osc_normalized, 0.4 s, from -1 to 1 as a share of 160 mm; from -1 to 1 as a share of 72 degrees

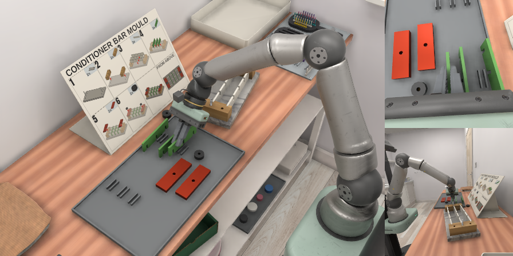R 552 143 56, 2 62 -78, 100 -3 0, 5. Camera -25 836 1062, 41 -55 -72, -80 -60 0

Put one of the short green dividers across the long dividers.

[0.041, -0.177, 0.475, -0.001, 0.000, -0.148, 0.99]
